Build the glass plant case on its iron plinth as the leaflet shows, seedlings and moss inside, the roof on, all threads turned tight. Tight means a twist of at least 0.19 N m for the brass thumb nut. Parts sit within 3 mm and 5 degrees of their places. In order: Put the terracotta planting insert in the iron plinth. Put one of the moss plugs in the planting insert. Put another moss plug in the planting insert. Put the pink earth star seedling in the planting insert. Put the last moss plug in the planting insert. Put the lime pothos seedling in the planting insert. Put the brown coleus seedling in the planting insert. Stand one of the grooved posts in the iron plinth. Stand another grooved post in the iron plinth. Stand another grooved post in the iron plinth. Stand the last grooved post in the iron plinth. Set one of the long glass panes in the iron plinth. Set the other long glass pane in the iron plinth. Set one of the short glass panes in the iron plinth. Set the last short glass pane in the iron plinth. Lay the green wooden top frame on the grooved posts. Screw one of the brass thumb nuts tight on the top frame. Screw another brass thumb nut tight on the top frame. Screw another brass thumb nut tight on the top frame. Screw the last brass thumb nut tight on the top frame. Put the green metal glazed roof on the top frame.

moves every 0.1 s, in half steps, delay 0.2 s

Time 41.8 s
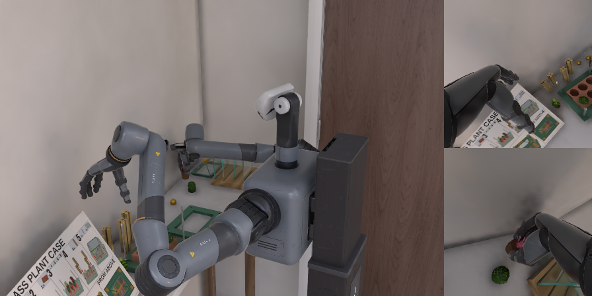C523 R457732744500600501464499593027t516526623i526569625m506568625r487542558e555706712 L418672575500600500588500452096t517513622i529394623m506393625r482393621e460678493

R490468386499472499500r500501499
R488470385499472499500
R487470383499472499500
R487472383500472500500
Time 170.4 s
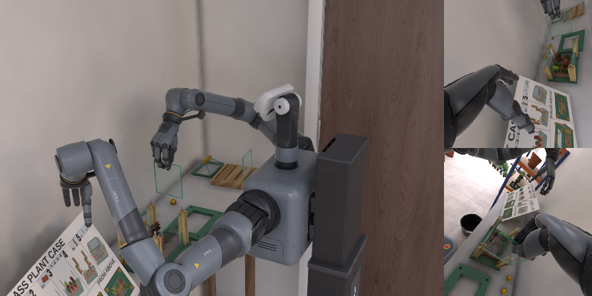C523 R449683642498600495455495411000t517539623i524554625m506554624r487542557e528667711 L405671552500600500536500407096t517513622i529394623m506393625r482393621e463685491

R500520500
hold
hold
hold
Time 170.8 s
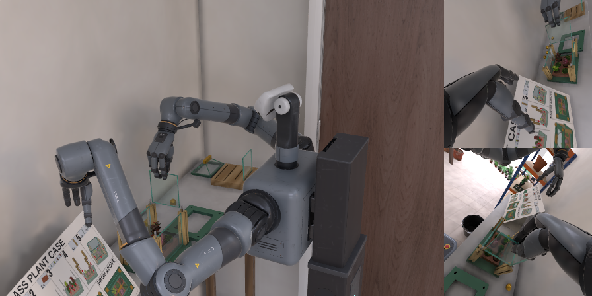C523 R448688640498600495457494410000t517539623i524554625m506554624r487542557e527670711 L406671553500600500536500407096t517513622i529394623m506393625r482393621e463685491

R501500501
R501504501499502501500
R501508501497502500500
R501510501
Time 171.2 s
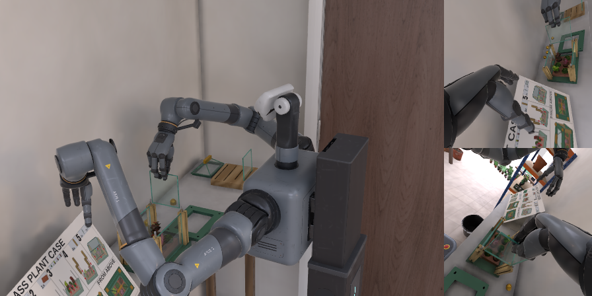C523 R448688640497600495457494410000t517539623i524554625m506554624r487542557e528670711 L406671553500600500536500407096t517513622i529394623m506393625r482393621e463685491

R500510500
R501510499
R501508499
R500508500
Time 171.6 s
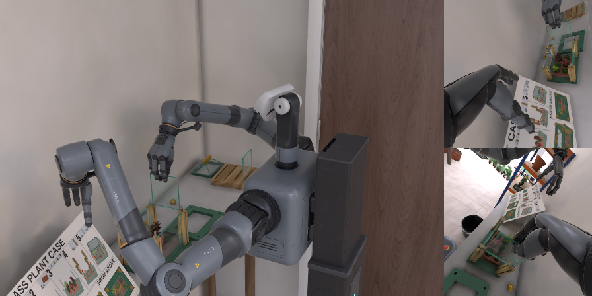C523 R448691640498600494456493410000t517539623i524554625m506554624r487542557e529671711 L406671553500600500536500407096t517513622i529394623m506393625r482393621e463685491

R500506500
hold
hold
hold
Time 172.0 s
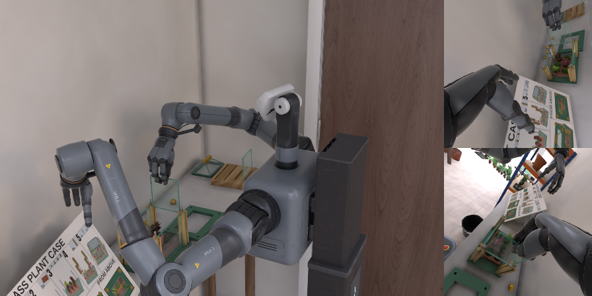C523 R448692640497600494456493410000t517539623i524554625m506554624r487542557e529672711 L406671553500600500536500407096t517513622i529394623m506393625r482393621e463685491

R501518501
R501540501
R500562500499500501500
R500574500e515526508
